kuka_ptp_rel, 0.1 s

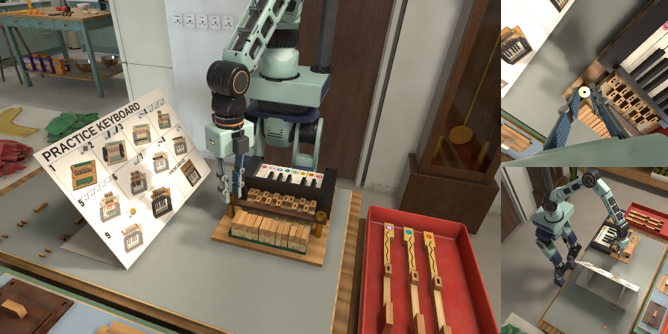R joints -26 48 -30 95 32 44 100, 568 40 104, 3 0 -100, -87 49 -3, 23. Torso joints 437. Base. Camera 1144 308 579, -79 -30 -54, -35 94 0

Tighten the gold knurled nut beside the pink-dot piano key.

PTP_REL {A1 -1.69, A2 0.79, A3 -2.56, A4 0.21, A5 2.79, A6 0.78, A7 10.33}
GRIP(11.0)
